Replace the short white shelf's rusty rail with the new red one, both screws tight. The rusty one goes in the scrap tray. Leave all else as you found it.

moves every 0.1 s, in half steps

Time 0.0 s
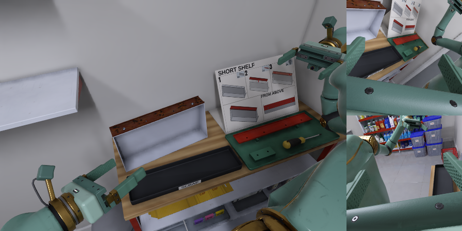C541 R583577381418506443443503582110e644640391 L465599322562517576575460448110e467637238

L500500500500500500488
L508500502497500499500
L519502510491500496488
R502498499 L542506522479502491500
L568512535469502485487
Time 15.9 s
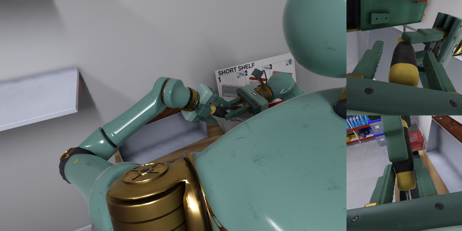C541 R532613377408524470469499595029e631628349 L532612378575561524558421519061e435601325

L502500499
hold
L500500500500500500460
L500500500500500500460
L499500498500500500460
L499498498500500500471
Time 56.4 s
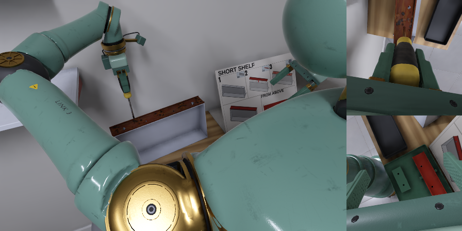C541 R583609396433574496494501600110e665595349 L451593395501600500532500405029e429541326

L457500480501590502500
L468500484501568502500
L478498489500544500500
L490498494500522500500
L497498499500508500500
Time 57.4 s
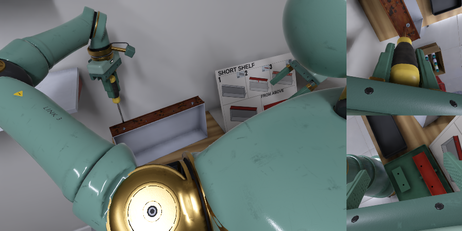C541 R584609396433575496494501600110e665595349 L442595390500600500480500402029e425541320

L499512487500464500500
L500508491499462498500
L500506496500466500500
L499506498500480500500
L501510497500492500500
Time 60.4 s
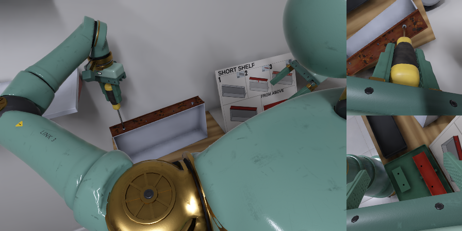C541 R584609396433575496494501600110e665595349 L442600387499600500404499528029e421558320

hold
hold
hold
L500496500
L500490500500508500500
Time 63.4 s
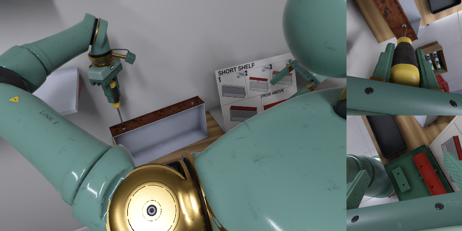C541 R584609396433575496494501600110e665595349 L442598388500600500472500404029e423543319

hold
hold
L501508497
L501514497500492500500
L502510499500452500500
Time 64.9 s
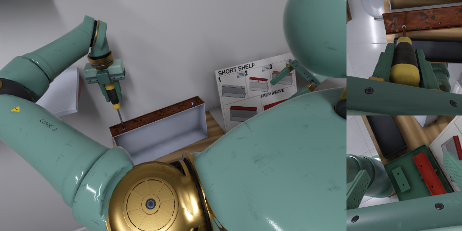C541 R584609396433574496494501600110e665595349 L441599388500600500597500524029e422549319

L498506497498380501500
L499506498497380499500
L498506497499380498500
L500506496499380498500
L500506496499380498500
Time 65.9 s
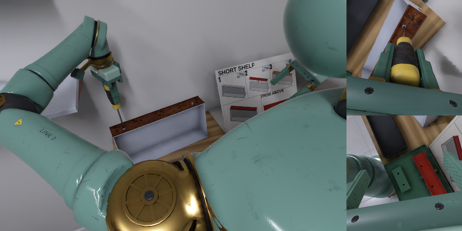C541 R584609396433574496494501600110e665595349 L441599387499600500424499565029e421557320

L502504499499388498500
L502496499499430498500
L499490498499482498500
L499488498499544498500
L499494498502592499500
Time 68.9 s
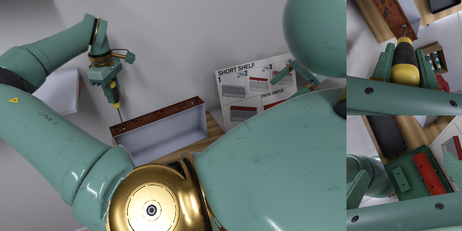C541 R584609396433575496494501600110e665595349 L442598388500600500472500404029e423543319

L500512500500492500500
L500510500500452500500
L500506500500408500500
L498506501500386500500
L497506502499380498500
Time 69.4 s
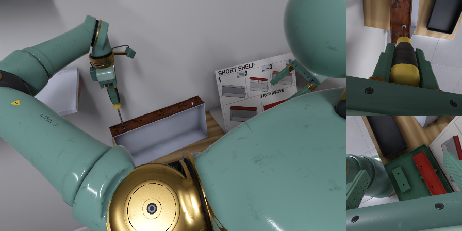C541 R584609396433574496494501600110e665595349 L442599388499600500537500407029e423545319

L497506502499380498500
L498506501500380500500
L497506499500380500500
L497506499500380500500
L496506497500380500500
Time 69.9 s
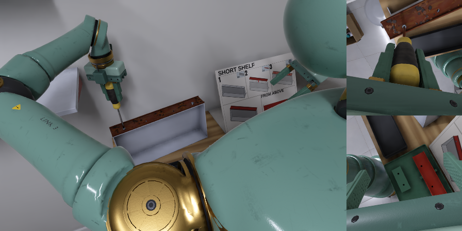C541 R584609396433574496494501600110e665595349 L442599389499600500598500480029e422548320

L496506497500380500500
L496506497500380500500
L496506497500380500500
L498506497499380498500
L499506498499380498500
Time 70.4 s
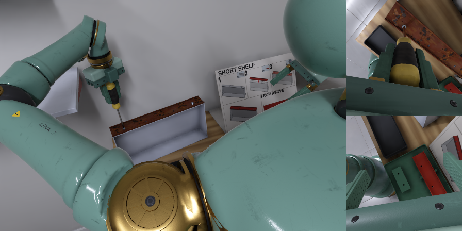C541 R584609396433574496494501600110e665595349 L441599388500600500553500585029e421552319

L499506498497380499500
L501506497500380500500
L501506497500380500500
L501506497499380498500
L501506497499380498500e499512503
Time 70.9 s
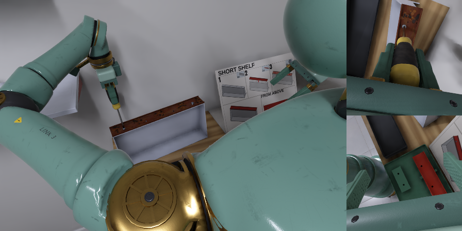C541 R584609396433575496494501600110e665595349 L441599388499600500449500586029e421555320

L501506497499380498500
L502506499499380498500
L502504499499388498500
L502496499499430498500
L499490498500482500500
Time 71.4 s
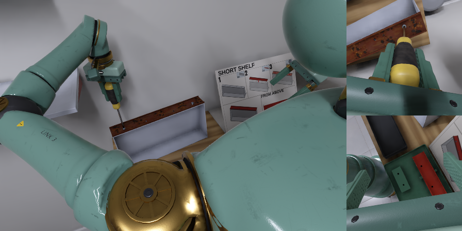C541 R584609396433575495494501600110e665595349 L442599388500600500402500519029e421558320

L499490498500544500500
L499494498500592500500
L498496501502612499500
L498498501502616499500
L500498500500618500500
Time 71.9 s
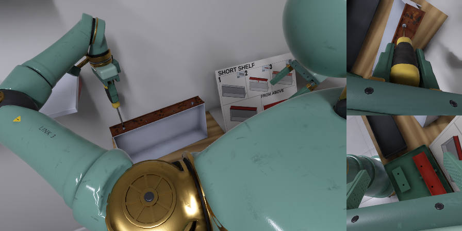C541 R583609396433575496494501600110e665595349 L441598388500600500451500587029e421555320

L500498500501618502500
L500498500501618502500
L498498501500618500500
L499500503500618500500
L501498502502618499500
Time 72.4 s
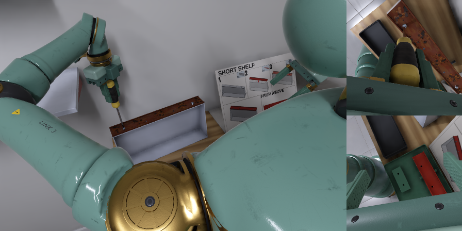C541 R583609396433575496494501600110e665595349 L441598388500600500556501583029e422550320

L503498501502618499500
L502498499500618500500
L502500499501618502500
L503498501500618500500
L503498501500618500500
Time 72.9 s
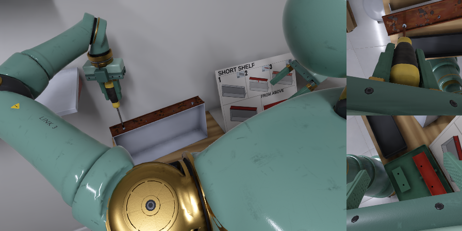C541 R584609396433575496494501600110e665595349 L442598388500600499599500488029e423547319

L502498499502618499500
L501498497502618499500
L501498497500618500500
L502498499500618500500
L502498499500618500500
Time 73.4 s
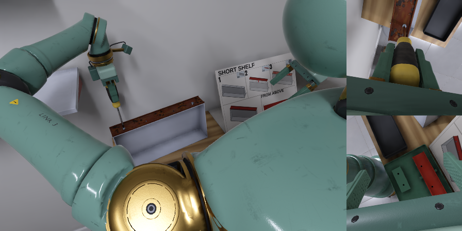C541 R583609396433575496494501600110e665595349 L442598388500600500545500411029e423544319

L501498497500618500500
L501498497500610500500
L501500497500570500500
L501498497500526500500
hold
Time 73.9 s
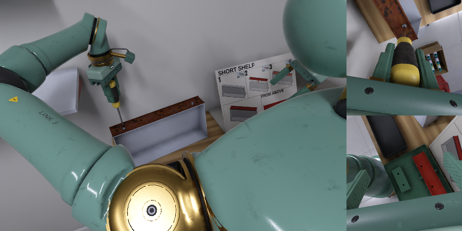C541 R584609396433575496494501600110e665595349 L442598388500600500472500404029e423543318

hold
L502508499
L502514499500492500500
L500512500500452500500
L498506501500408500500
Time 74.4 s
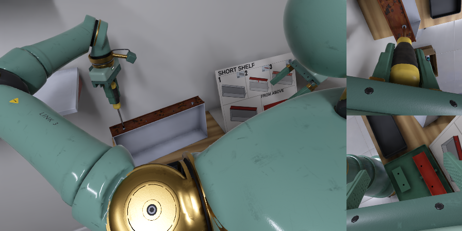C541 R584609396433574496494501600110e665595349 L442599388500600500495500400029e423544319

L498506501500386500500
L498506501499380498500
L497506502499380498500
L496506500500380500500
L497506499500380500500
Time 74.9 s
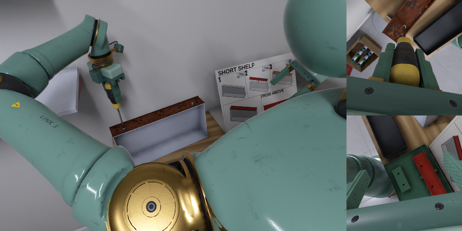C541 R584609396433574496494501600110e665595349 L442599388500600500586500449029e423546319

L497506499500380500500
L497506499500380500500
L496506497500380500500
L496506497499380498500
L496506497499380498500
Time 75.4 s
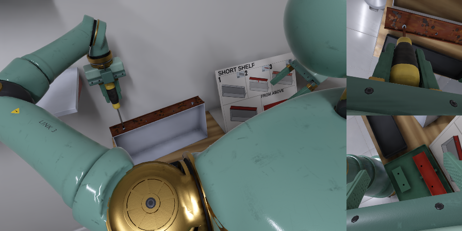C541 R584609396433574496494501600110e665595349 L441599388500600500590500544029e422550319

L498506497497380499500
L498506497498380501500
L500506496498380501500
L500506496499380498500
L500506496499380498500
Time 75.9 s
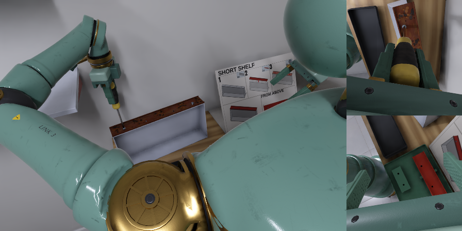C541 R584609396433574496494501600110e665595349 L441599388500600500490499600029e421553319

L501506497499380498500
L502506499497380499500
L502506499499380498500e500510504
L502506499499380498500
L502504499499388498500
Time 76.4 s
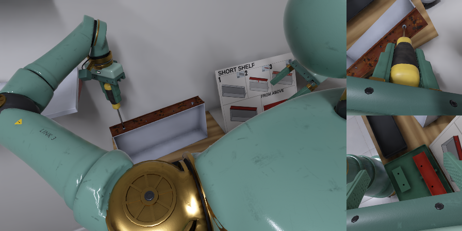C541 R584609396433574496494501600110e665595349 L441599387500600500412500547029e421556320

L502496499499428498500
L499490498500480500500
L499488498500544500500
L499494498500592500500
L500498500500614500500
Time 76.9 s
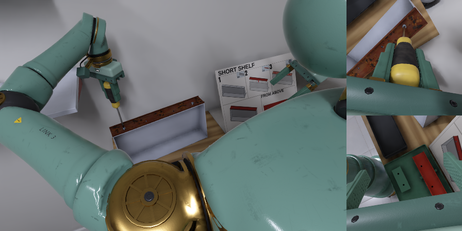C541 R584609396433575496494501600110e665595349 L441598387500600500419500559029e421555320

L498498501502618499500
L498498501502618499500
L499498498501618502500
L500498500501618502500
L501498502500618500500
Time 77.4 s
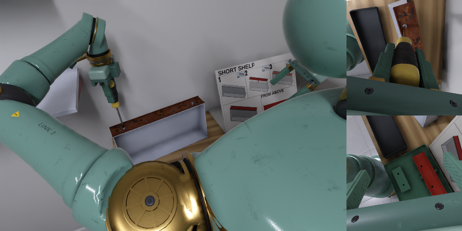C541 R584609396433575496494501600110e665595349 L441598388500600500515500599029e421551319

L499498503500618500500
L501500502502618499500
L500498500502618499500
L500498500501618502500
L503498501501618502500
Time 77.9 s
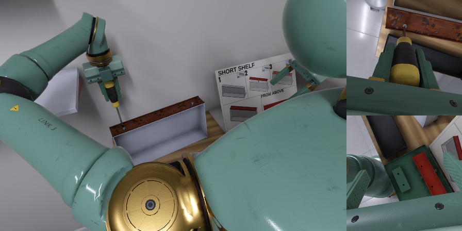C541 R583609396433575496494501600110e665595349 L441598388499600500595501531029e422548319

L503500501500618500500
L502498499500618500500
L502498499500618500500
L503498498500618500500
L503498498500618500500
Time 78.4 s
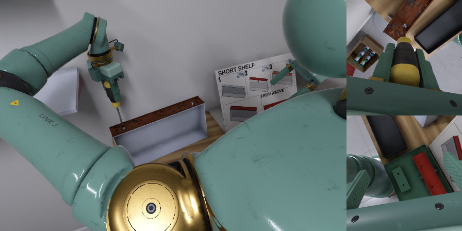C541 R584609396433575496494501600110e665595349 L442598388499600500571500430029e423545319

L502498499500618500500
L501498497500618500500
L501498497499618498500
L500500496500610500500
L501498497500570500500
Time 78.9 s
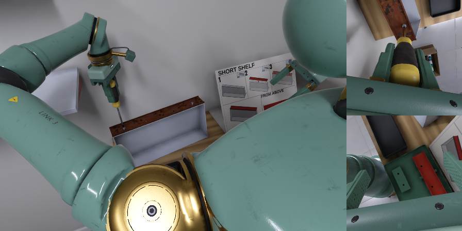C541 R584609396433575496494501600110e665595349 L442598388500600500483500402029e423543318

hold
hold
L500500500500500500500
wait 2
L502506499
L502514499500492500500
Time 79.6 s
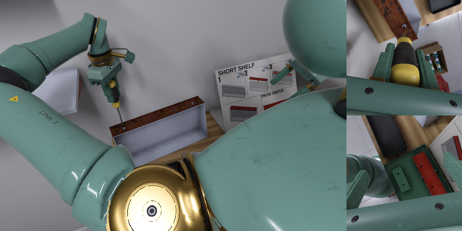C541 R584609396433575496494501600110e665595349 L442598388500600500472500404029e424543319

L500510500500452500500
L500506500500408500500
L498506501500386500500
L498506501500380500500
L497506502500380500500
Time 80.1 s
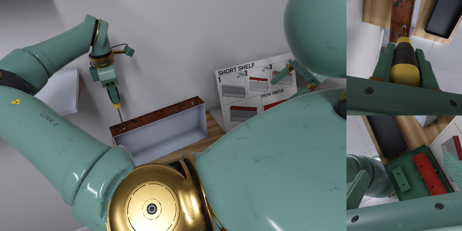C541 R584609396433574496494501600110e665595349 L442599388499600500547500412029e423545319

L496506500500380500500
L496506500500380500500
L496506500500380500500
L496506497500380500500
L496506497500380500500
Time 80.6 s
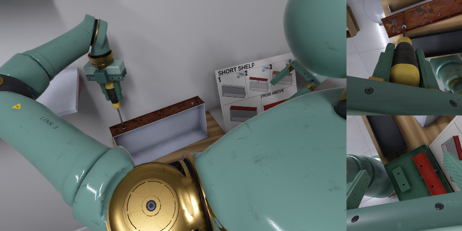C541 R584609396433574496494501600110e665595349 L442599389499600500600501502029e422548319

L496506497499380498500
L496506497499380498500
L498504497500380500500
L498504497500380500500
L499504498499380498500
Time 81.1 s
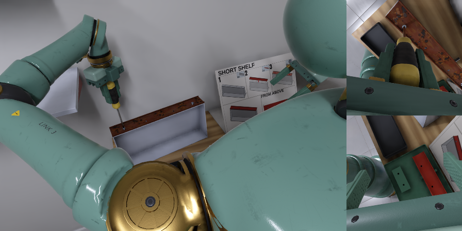C541 R584609396433574496494501600110e665595349 L441599388499600500544500590029e421551319

L499504498499380498500
L501504497500380500500
L501506497500380500500
L501504497499380498500
L501504497499380498500
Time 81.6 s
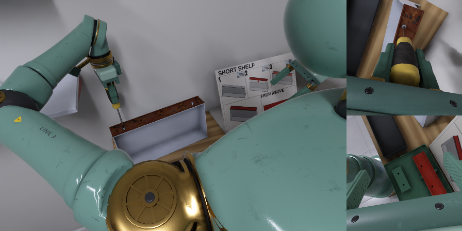C541 R584609396433574496494501600110e665595349 L441599388499600500440500580029e421555320

L502504499499380498500
L502504499500390500500e499514503
L502496499500430500500
L499490498502480499500
L497488499502542499500
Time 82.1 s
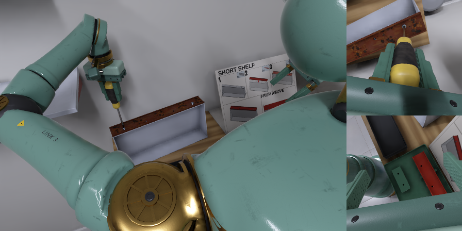C541 R584609396433575496494501600110e665596350 L442598388499600500402499518029e421557320

L499494498500592500500
L500498500500614500500
L498498501500618500500
L498498501500618500500
L500498500501616502500
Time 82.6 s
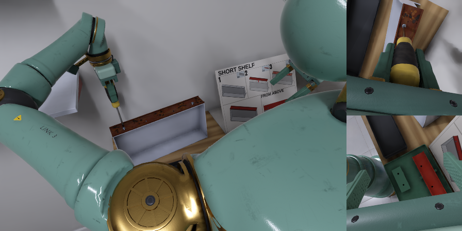C541 R584609396433575496494501600110e665596350 L441597388500600500462500592029e421553320

L500498500501618502500
L500498500500618500500
L499498503500618500500
L501498502500618500500
L503498501502618499500
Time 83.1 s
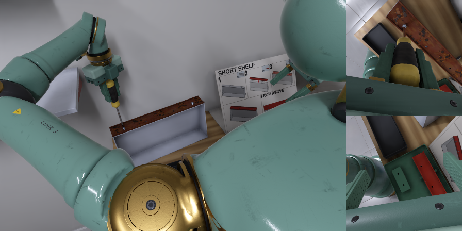C541 R583609396433575496494501600110e665596350 L441597388500600500564501576029e422549320

L502498499502618499500
L502498499500618500500
L503498501500618500500
L503500501500618500500
L502498499500618500500
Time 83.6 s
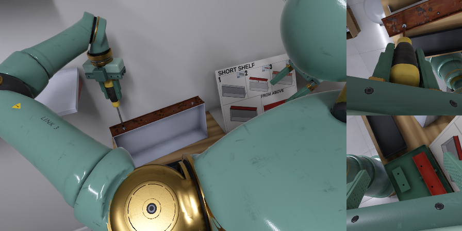C541 R584609396433575495494501600110e665596350 L442597389500600500597500478029e423546319

L501498497502618499500
L501498497502618499500
L501498497500618500500
L503500498500618500500
L502498499500618500500
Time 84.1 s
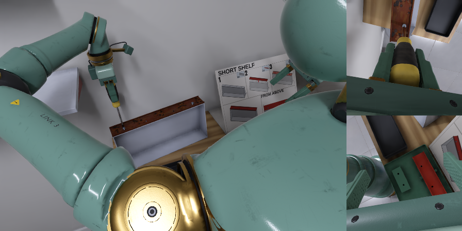C541 R584609396433575496494501600110e665596350 L442597388500600500524500403029e423544319

L501498497500610500500
L501498497500570500500
L501500497500526500500
hold
hold
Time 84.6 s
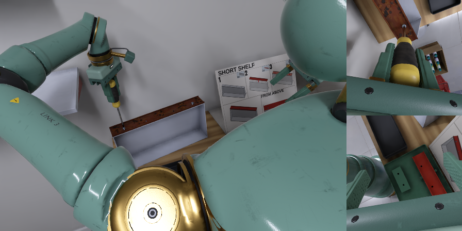C541 R584609396433575496494501600110e665596350 L442598388500600500472500404029e424543318

L499506498500500500500
L499514498500492500500
L500510500500452500500
L501506502498408501500
L499506503498386501500
